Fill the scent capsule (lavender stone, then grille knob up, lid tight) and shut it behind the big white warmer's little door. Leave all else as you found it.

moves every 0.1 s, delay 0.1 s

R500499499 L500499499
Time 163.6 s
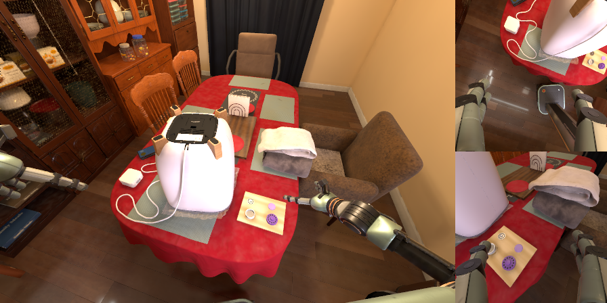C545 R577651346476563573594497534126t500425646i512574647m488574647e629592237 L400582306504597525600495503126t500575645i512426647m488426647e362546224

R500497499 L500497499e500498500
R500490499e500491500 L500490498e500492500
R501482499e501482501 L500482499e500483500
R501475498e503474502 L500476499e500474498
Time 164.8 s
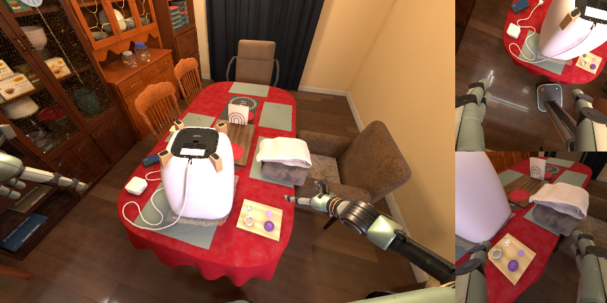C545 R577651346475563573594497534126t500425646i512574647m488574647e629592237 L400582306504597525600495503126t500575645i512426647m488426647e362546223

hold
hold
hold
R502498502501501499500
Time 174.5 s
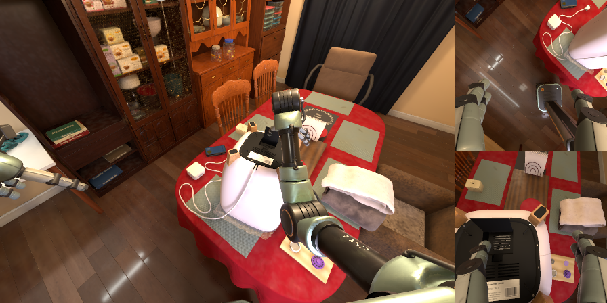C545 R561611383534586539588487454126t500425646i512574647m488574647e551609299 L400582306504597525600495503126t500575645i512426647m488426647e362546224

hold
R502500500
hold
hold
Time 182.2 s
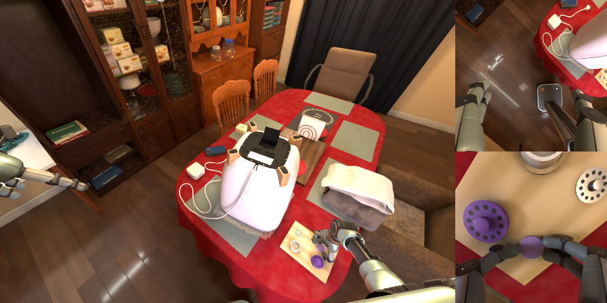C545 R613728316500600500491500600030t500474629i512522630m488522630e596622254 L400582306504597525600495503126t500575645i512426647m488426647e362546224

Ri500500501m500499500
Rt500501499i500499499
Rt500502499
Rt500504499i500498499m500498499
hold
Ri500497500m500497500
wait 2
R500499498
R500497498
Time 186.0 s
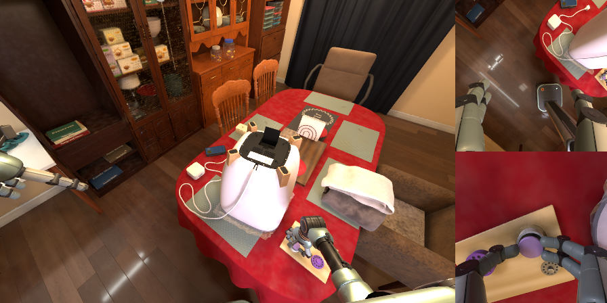C545 R582723317500600500450500586029t500475629i512521630m488522631e582628247 L400582306504597525600495503126t500575645i512426647m488426647e362546224

R501501499
hold
Rt500503499m500497498
R500500499t500501500i500499500m500499500
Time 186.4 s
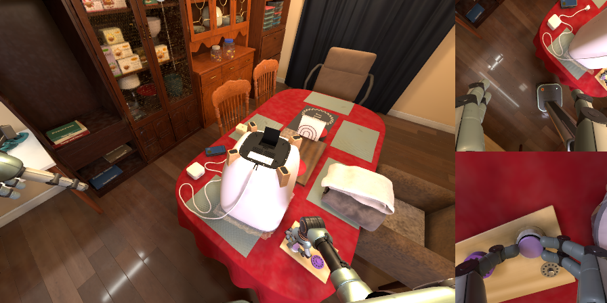C545 R581723317500600500450500586029t500475629i512521630m488522631e582628247 L400582306504597525600495503126t500575645i512426647m488426647e362546223

Rt500499500i500501500m500501500
Rt500498500i500503500m500502500
Rt500496500i500504500m500504500
Rt500497500i500505500m500505500
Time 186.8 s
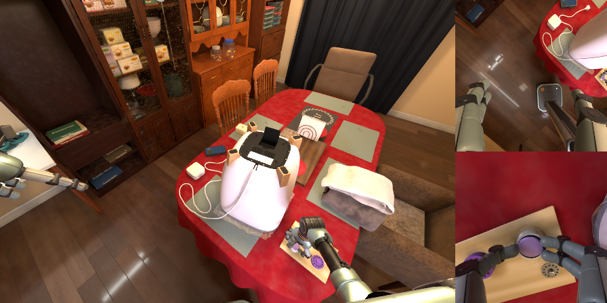C545 R581723317500600500450500586032t500474630i512522630m488523631e582628247 L400582306504597525600495503126t500575645i512426647m488426647e362546224

Ri500504500
Rm500502500
hold
Rt500501500
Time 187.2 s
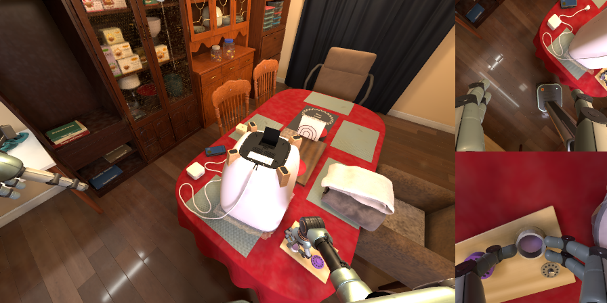C545 R581723317500600500450500586038t500472629i512527630m488527631e582628247 L400582306504597525600495503126t500575645i512426647m488426647e362546224

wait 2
R501497499
R501495500t500498500i500502500m500502500
R503492503
R506489507i500502500
R509488512500499501500
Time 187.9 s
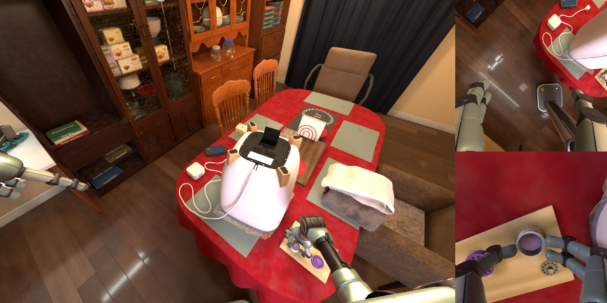C545 R582721318500600500450500586040t500471629i512528630m488529631e584628247 L400582306504597525600495503126t500575645i512426647m488426647e362546224

R511488516500498501500
R512491518500498500500
R512493517500498500500
R509496513500498500500
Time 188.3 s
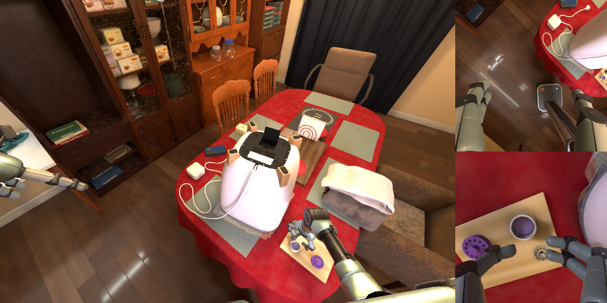C545 R586717324500600500448500585041t500470629i512529631m488529631e586627251 L400582306504597525600495503126t500575645i512426647m488426647e362546224

R506498508
hold
hold
hold
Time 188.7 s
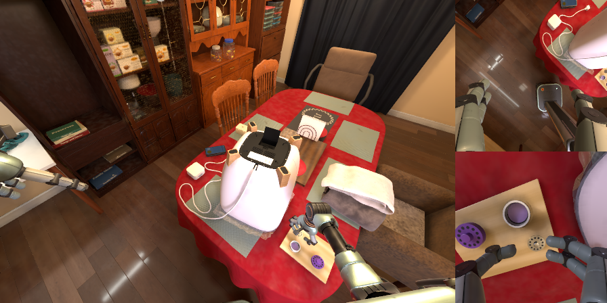C545 R588716328500600500446500584041t500470629i512529631m488529631e586626255 L400582306504597525600495503126t500575645i512426647m488426647e362546223

hold
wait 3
R502502501
R503506504
R505512507
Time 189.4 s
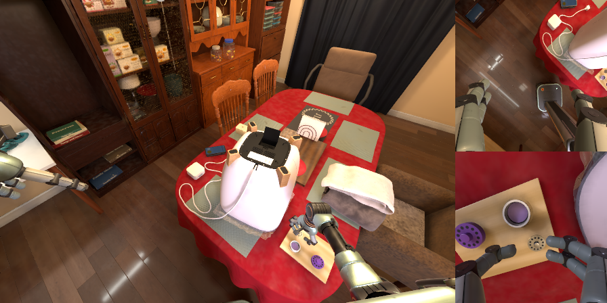C545 R589718329500600500446500584041t500470629i512529631m488529631e586626257 L400582306504597525600495503126t500575645i512426647m488426647e362546224

R506516510501500500500
R506518509
R505518507
R503514503
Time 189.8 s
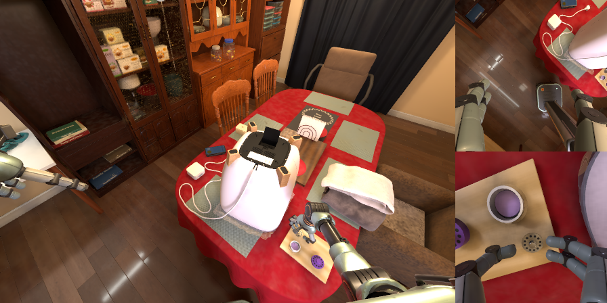C545 R591725333499600500446500584041t500470629i512529631m488529631e583625265 L400582306504597525600495503126t500575645i512426647m488426647e362546223

R502510501
R501506499
hold
hold
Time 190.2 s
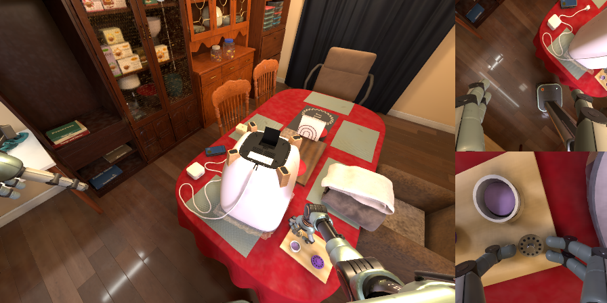C545 R592728333500600501446499584041t500470629i512529630m488528630e582625268 L400582306504597525600495503126t500575645i512426647m488426647e362546224

Rt500505500i500496500m500496500
R501501499t500506500i500495500m500495500
hold
Ri500495500m500495500
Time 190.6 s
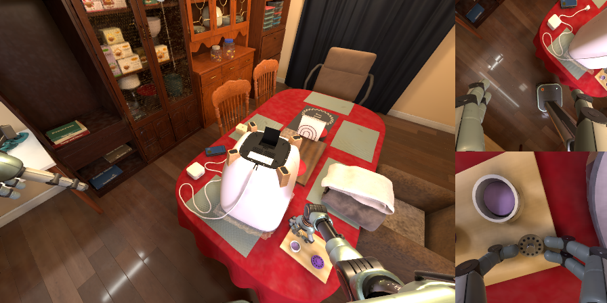C545 R592728333500600501446499584032t500475629i512525630m488525630e582624269 L400582306504597525600495503126t500575645i512426647m488426647e362546223

Ri500495500m500495500
Rt500497500i500500501
Rt500499500i500499500m500499500
Rt500501499i500499499m500499499
Rt500504499i500496499m500497499
